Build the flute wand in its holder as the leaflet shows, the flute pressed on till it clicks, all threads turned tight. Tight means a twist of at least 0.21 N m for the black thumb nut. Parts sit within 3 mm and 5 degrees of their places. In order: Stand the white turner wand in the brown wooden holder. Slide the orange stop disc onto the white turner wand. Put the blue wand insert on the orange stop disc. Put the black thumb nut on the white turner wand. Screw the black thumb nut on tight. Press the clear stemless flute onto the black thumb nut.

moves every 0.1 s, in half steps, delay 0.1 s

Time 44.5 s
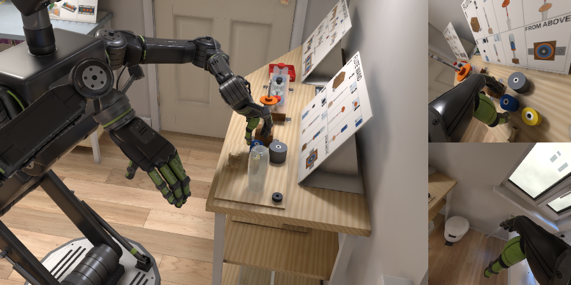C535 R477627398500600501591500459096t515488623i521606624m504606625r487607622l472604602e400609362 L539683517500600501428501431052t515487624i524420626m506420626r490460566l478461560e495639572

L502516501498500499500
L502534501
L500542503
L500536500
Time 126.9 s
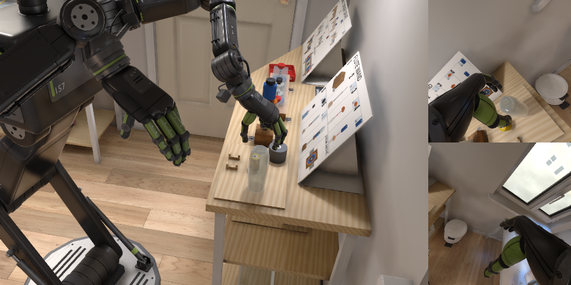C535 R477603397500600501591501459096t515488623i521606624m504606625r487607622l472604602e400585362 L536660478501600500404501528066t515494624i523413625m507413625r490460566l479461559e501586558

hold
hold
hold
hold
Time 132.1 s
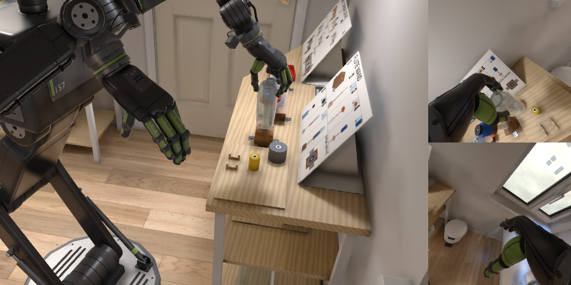C535 R477603398500600501591501459096t515488623i521606624m504606625r487607622l472604602e400585362 L541630507502600508404499528047t515484624i523423625m506422625r490459557l478459552e486574582

L511424569507500498500
L510432573508500499500e471498533
L512440580508500499500e472502531
L512462577507500498500e475512531
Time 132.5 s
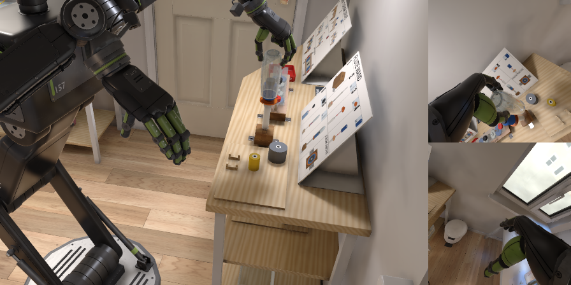C535 R477603398500600501591501459096t515488623i521606624m504606625r487607622l472604602e400585362 L544615523503599514404499528047t515484624i523423625m506422625r490457556l478459551e479574590

L511492566506500499500
L507518545506500499500
L502532520
L497530503
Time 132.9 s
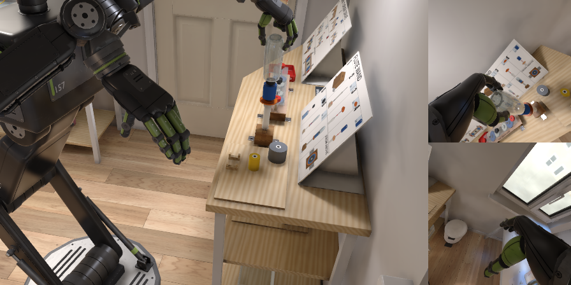C535 R477603398500600501591500459096t515488623i521606624m504606625r487607622l472604602e400585362 L546614535503599517404498528047t515484624i523423625m506422625r490457556l478459551e476578594

L495514496
hold
hold
hold
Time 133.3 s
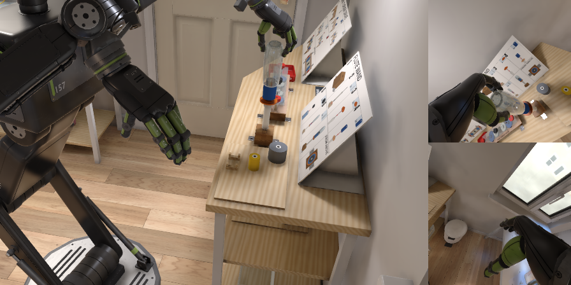C535 R477603398500600501591501459096t515488623i521606624m504606625r487607622l472604602e400585362 L546618535504598518404499528047t515484624i523423625m506422625r490457556l478459551e476580595

hold
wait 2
L497496497
hold
hold
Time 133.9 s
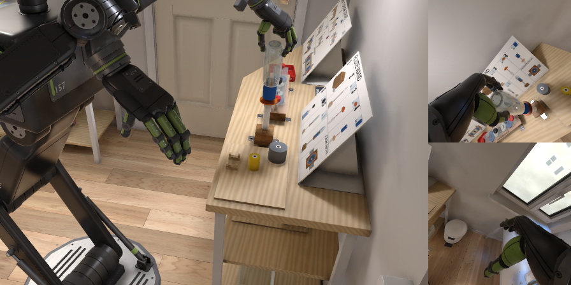C535 R477603398500600501591500459096t515488623i521606624m504606625r487607622l472604602e400585362 L546618535504598518404499528047t515484624i523423625m506422625r490457556l478459551e476580595

hold
L497498500
L499500502500498503500
L500504500
L498504499t502463489
L499502502
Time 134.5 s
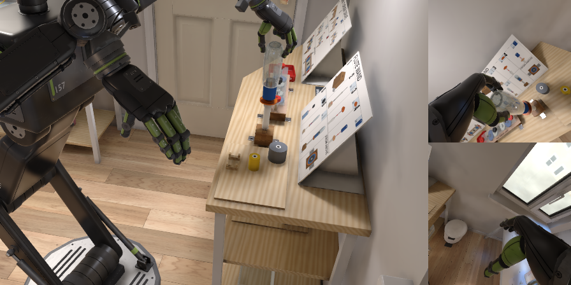C535 R477603398500600501591500459096t515488623i521606624m504606625r487607622l472604602e400585362 L546619535502598518404497527047t515484624i523423625m506422625r490457556l478459551e477579595

L499500507
L498500512
L498500509e499512504
L498502506e502510501
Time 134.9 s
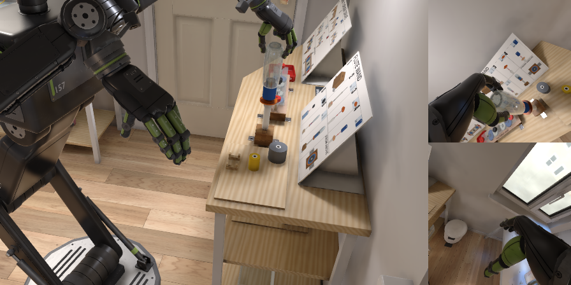C535 R477603398500600501591500459096t515488623i521606624m504606625r487607622l472604602e400585362 L547620537502598517404497527047t514484624i523423625m506422625r490457556l478459551e476581596

L499506504499500502500e500508503
L498504506494500501500
L500502510489500501500
L498500512487500503500
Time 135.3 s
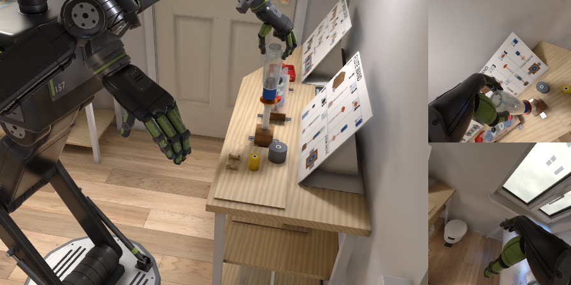C535 R477603398500600501591501459096t515488623i521606624m504606625r487607622l472604602e400585362 L547622538502599515404497528047t514484624i523423625m506422625r490457556l478459551e476583597

L498500512487500503500
L500500510489500501500
hold
hold
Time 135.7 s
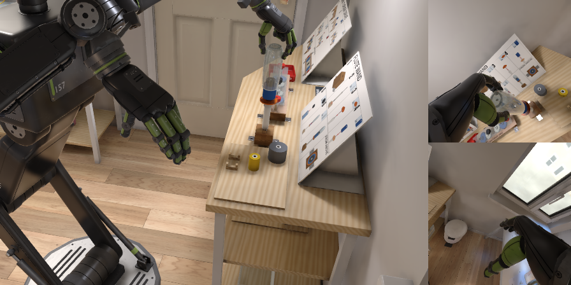C535 R477603398500600501591500459096t515488623i521606624m504606625r487607622l472604602e400585362 L547622540500600506404498528047t514484624i523423625m506422625r490457556l478459551e473587600

hold
hold
hold
hold
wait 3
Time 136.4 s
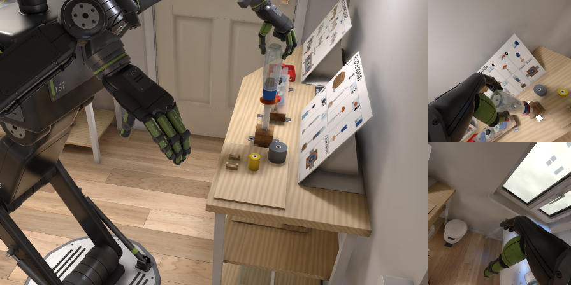C535 R477603398500600501591501459096t515488623i521606624m504606625r487607622l472604602e400585362 L547622540500600506404498528047t514484624i523423625m506422625r490457556l478459551e473587600

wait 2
L499510504494502501500
L498524509492502501500
L498536509493500502500
L496540505494500501500
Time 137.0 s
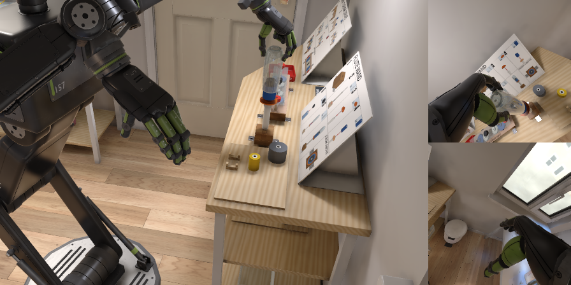C535 R477603398500600501591501459096t515488623i521606624m504606625r487607622l472604602e400585362 L548625540500600503404499529047t514484624i523423625m506422625r490457556l478459551e472589601

L497536500
L497528500
L497522497
L496518499
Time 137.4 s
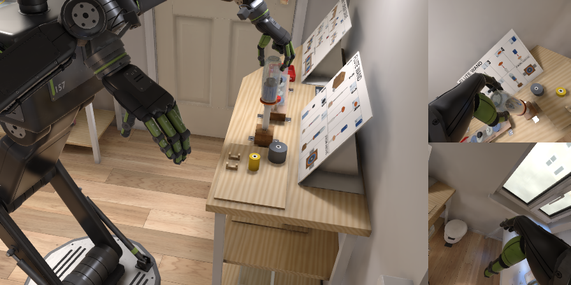C535 R477603398500600501591500459096t515488623i521606624m504606625r487607622l472604602e400585362 L548633541500600500404500529047t514484624i523423625m506422625r490457556l478459551e471592602

L496526502
L497532503
L499530504t504462489i499519496
hold
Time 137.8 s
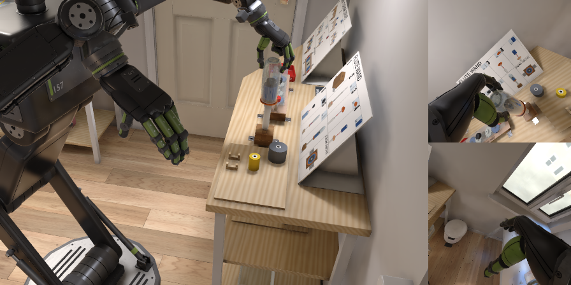C535 R476603397500600501591500459096t515488623i521606624m504606625r487607622l472604602e400585362 L547634540501600500404501529047t514485624i523423625m506422625r490457556l478459551e471592602

L499520507
L498510506
L498500506
L497492503
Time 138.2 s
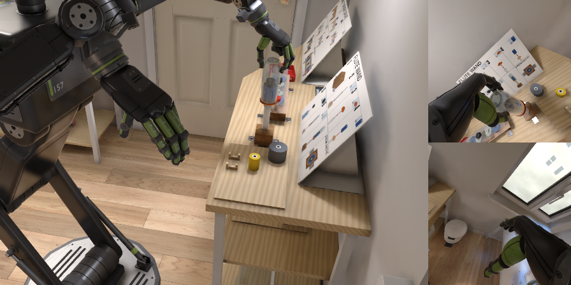C535 R476603397500600501591500459096t515488623i521606624m504606625r487607622l472604602e400585362 L547634541500600500404499529047t514485624i524423625m506422625r490457556l478459551e471592602

L497492503
hold
hold
hold
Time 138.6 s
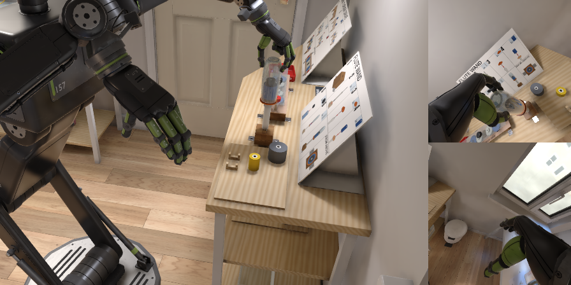C535 R477603398500600501591501459096t515488623i521606624m504606625r487607622l472604602e400585362 L548633541499600500404499529047t514485624i524423625m506422625r490457556l478459551e471592602

hold
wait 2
L497498497
L497502497
L496506499
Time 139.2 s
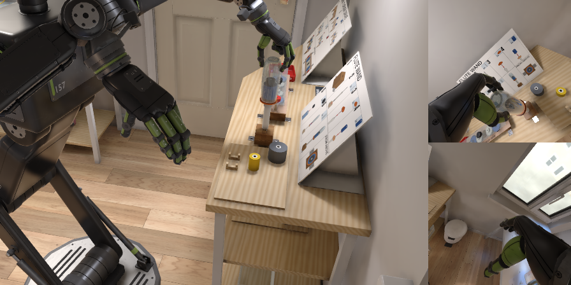C535 R477603398500600501591500459096t515488623i521606624m504606625r487607622l472604602e400585362 L548634541499600500404499529047t514485624i524423625m506422625r490457556l478459551e471592602

L497496500
hold
hold
hold
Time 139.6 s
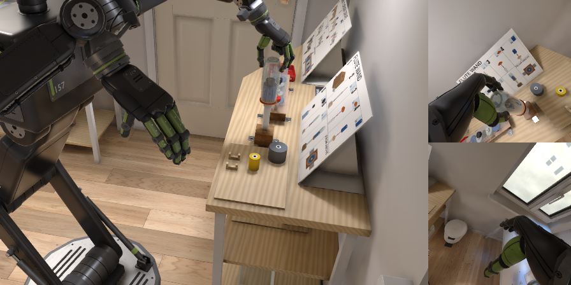C535 R477603398500600501591501459096t515488623i521606624m504606625r487607622l472604602e400585362 L548634541499600500404499529047t514485624i524423625m506422625r490457556l478459551e471592602

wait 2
Lt504467492i498516497m500516496
L497498500500498500500t501486498i499507499m500507499
Lt500501500i500499500m500499500
L496494499t500503500i500497500m500497500
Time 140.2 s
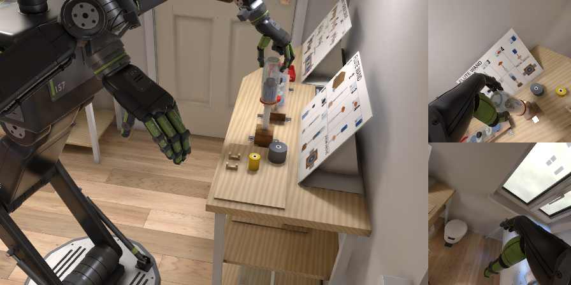C535 R477603398500600501591500459096t515488623i521606624m504606625r487607622l472604602e400585362 L548633541499600500404499528048t514486624i524423625m506422625r490457556l478459551e471592602

L497476497t500504500i500495500m500495500
L494452498t501513499i500486500m500486500r500502504l500500502
L479434494t501515500i500485500m500486500r500501503l500501503
L462432487500502500500t501510500i500490500m500491500r500502507l501502506
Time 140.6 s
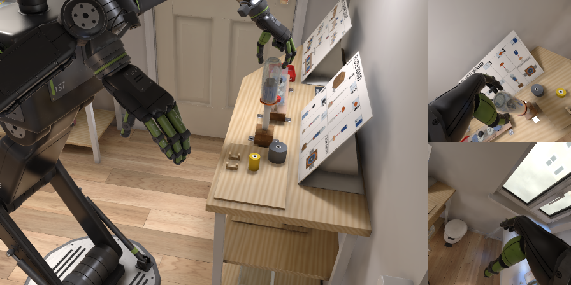C535 R477603398500600501591501459096t515488623i521606624m504606625r487607622l472604602e400585362 L547629541499600500404499528061t514491624i524416626m506415626r490458557l478459552e471591602

L434454477
L410482471r500500504l500500503
L400496470t500499500r500500502l500500502
L403498470502500501500r500500502l500500502
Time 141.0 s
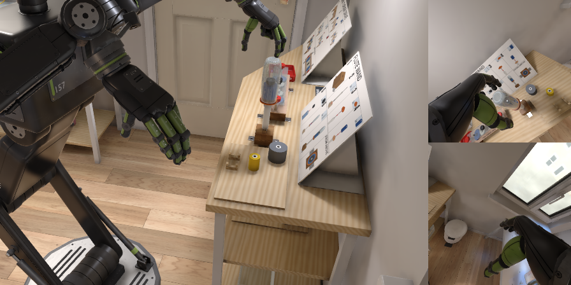C535 R477603398500600501591501459096t515488623i521606624m504606625r487607622l472604602e400585362 L532620536500600500404500529081t515502624i524406626m506406625r490459564l478460557e467593605

L418500474
L441500480
L468498489
hold
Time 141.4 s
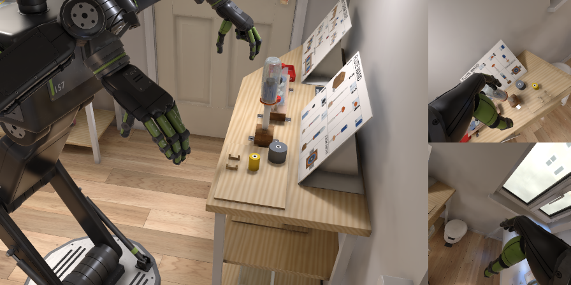C535 R477603398500600501591500459096t515488623i521606624m504606625r487607622l472604602e400585362 L517620531500600501404499528080t515501624i524406626m506406625r490459565l478461559e466594605

hold
hold
hold
hold
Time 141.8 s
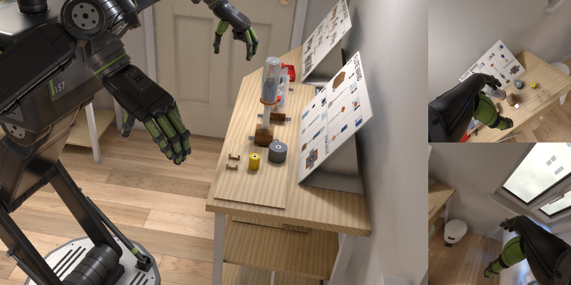C535 R477603398500600501591501459096t515488623i521606624m504606625r487607622l472604602e400585362 L517620531499600501404499528080t515501624i524406626m506406625r490459565l478461559e466594605

hold
hold
hold
hold
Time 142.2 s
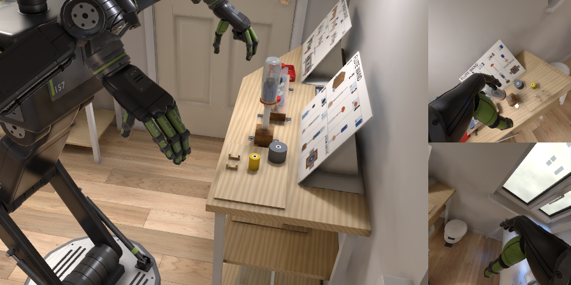C535 R477603398500600501591500459096t515488623i521606624m504606625r487607622l472604602e400585362 L517620531499600501404499529080t515501624i524406626m506406625r490459565l478461559e466594605

hold
hold
hold
hold
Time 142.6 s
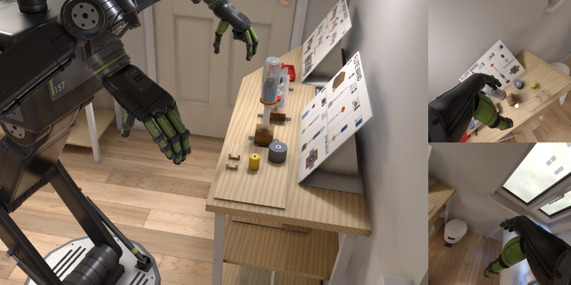C535 R477603398500600501591500459096t515488623i521606624m504606625r487607622l472604602e400585362 L517620531499600501404499529080t515501624i524406626m506406625r490459565l478461559e466594605

done
